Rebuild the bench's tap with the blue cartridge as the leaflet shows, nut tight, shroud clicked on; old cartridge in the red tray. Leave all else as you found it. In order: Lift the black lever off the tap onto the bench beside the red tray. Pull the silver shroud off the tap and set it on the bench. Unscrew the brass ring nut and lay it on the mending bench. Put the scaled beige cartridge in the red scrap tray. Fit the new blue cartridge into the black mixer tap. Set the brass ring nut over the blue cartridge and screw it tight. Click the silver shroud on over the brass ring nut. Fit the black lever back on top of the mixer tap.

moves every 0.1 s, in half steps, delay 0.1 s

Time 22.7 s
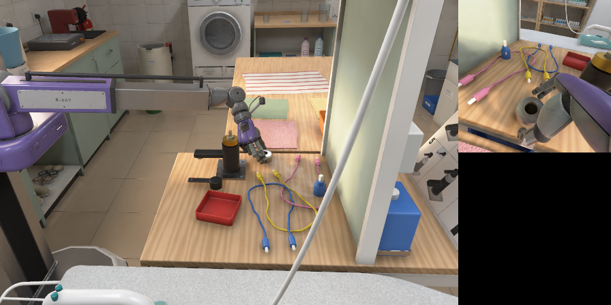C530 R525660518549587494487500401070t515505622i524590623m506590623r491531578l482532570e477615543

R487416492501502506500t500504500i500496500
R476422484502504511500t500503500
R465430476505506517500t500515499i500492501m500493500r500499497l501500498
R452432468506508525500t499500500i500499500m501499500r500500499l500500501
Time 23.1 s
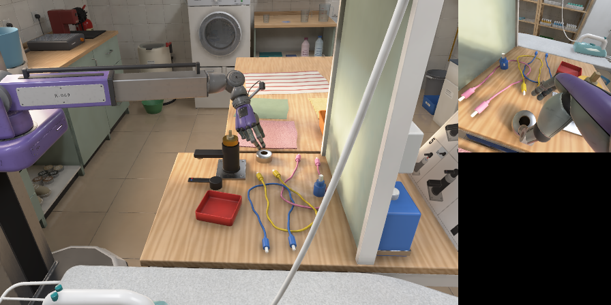C530 R523645516545589494486500401062t516509622i524586623m506586623r491531578l482532570e476601542

R441430462505510531500t500504500i500497500m500497500l501500500
R436430459507510533500t500494500i500504499m500503500r500500501l500501502
R436430457507510535500
R438430458507512535500
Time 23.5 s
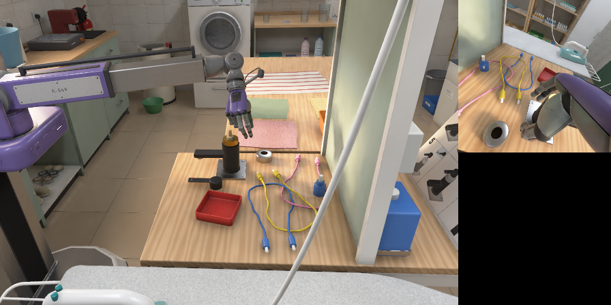C530 R511631509526596496479501402054t515514622i524582623m506583623r492531578l482532570e475585535

R445442463505510531500i500501500
R454466470506508525500
R467502479503506517500
R482542487502504511500
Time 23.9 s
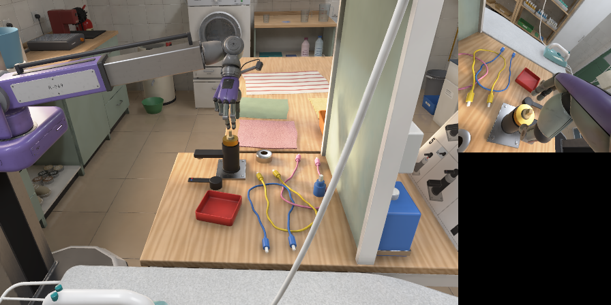C530 R499620502505600499472501404059t515511622i524585623m506585623r492531579l482533571e476573527

R491564494
R496562497500500502500
R498546498t500502500i500494500m500497500
R498528498t500504500i500493500m500495500
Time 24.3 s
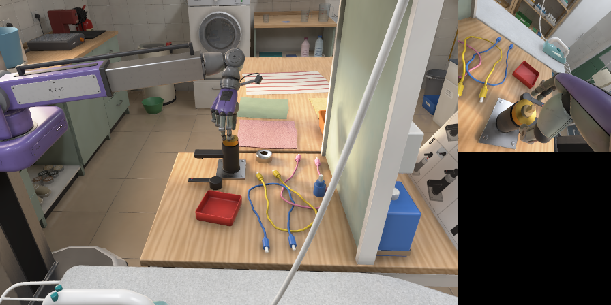C530 R496631501500600500471500404059t515511622i524585623m506585623r492531579l482533571e476582525

R496514497i500493500
R496504497t500503500i500494500m500495500
Ri500495500m500495500
R498498500t500502500i500501500m500495500
